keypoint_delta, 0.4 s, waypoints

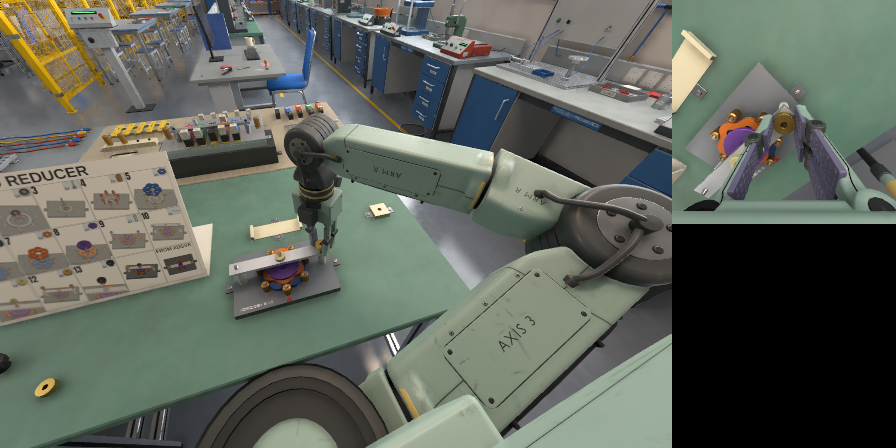R -35 424 352, 0 100 1, 89 0 -46, 26. Base. Camera 521, 0 72 69, 100 0 0

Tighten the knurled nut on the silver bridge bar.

R501500499534500516462500484 B500500500
